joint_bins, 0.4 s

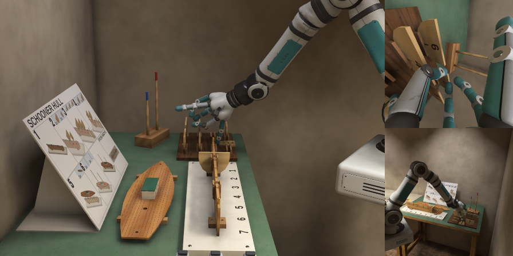R joints 3 26 116 137 25 -101, 731 40 108, 81 25 -53, 55 -63 55, 22, tips 0 -19 147, 112 -36 130, 11 16 147, -11 16 147, -113 -36 129. Torso joints 574. Base. Camera -173 1214 517, 59 -76 -28, -79 -62 1

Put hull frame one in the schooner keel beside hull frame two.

132 124 135 125 132 128 36 128 128 128 128 128 128 128 128 128 128 128 128 128 128 128 128 128 128 128
